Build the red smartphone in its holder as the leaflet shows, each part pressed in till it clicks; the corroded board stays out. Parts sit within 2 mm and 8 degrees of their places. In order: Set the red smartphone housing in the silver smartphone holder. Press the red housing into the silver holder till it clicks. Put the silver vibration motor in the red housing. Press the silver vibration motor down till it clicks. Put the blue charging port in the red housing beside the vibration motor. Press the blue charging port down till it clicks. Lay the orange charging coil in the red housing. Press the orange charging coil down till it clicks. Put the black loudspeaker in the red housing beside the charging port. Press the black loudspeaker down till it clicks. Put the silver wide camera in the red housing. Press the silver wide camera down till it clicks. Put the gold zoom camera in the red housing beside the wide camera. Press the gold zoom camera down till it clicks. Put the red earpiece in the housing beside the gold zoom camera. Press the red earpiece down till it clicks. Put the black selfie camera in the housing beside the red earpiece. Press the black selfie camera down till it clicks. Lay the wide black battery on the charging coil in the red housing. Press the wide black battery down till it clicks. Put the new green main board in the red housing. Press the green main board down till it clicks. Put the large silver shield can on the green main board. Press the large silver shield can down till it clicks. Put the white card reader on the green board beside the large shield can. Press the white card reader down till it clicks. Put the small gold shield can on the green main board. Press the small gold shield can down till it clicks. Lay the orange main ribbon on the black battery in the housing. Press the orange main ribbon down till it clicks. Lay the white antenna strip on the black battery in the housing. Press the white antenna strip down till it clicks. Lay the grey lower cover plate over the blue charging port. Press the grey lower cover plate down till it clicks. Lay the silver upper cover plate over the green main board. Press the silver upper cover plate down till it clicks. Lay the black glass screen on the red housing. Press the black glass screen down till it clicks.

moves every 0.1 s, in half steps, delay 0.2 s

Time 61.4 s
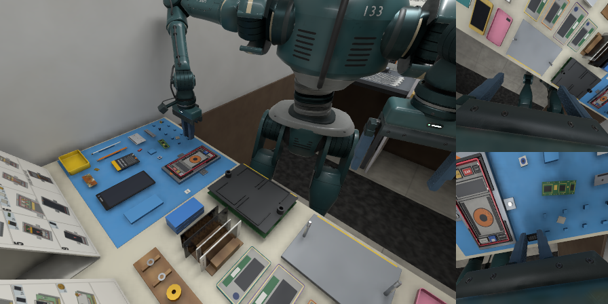C538 R467622425499600501426499568020e456520484 L570568319500600500408500540110e644527315

R530528470
R511518491
R502506498
hold
hold
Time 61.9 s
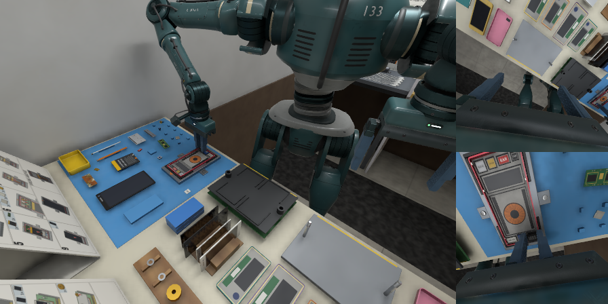C538 R477627414500600501428499569020e445528466 L570568319500600500408500540110e644527315

R500502500
R500504500
R500504500
R500504500
hold
R500500500500500502505
R500500500
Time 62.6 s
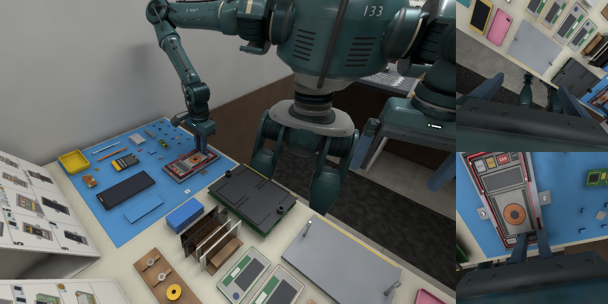C538 R477628414500600501428500569020e445528465 L570568319500600500408500540110e644527315

R500500500500500500500
hold
hold
R500498500
R500496500
